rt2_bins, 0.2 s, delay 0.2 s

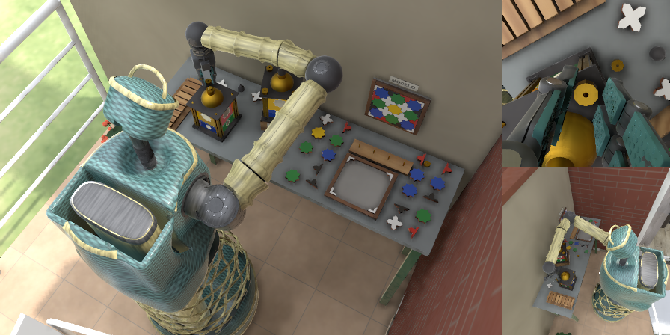R 558 156 195, 0 0 -100, 72 -70 0, 28. Base. Camera -401 -694 1678, 40 29 -87, 49 -87 -6

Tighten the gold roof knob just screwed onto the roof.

0 128 128 127 128 128 139 218 128 128 128
